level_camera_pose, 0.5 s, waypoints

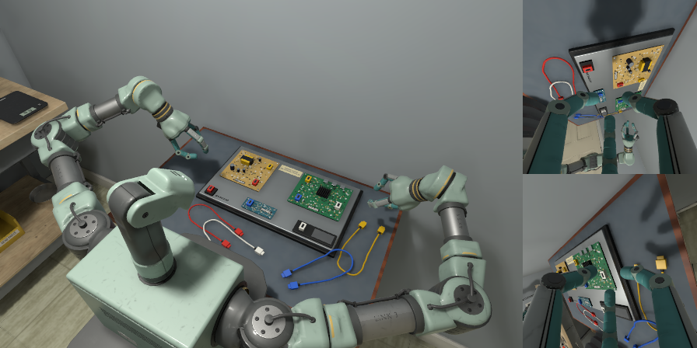R 358 774 679, -36 78 51, -2 54 -84, 39, tips 0 -29 147, 23 13 147, -23 13 147. L -188 715 827, 57 82 -6, 11 0 99, 39, tips 0 29 147, 23 -13 147, -23 -13 147. Base. Camera 1744, 1 71 71, 100 -1 0
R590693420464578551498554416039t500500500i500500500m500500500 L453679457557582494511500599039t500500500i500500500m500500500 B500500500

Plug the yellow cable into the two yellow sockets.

R593697418480594529563535430036t500503500m501500499 L453679457557582494511500599036t500497500i500501500m500501500
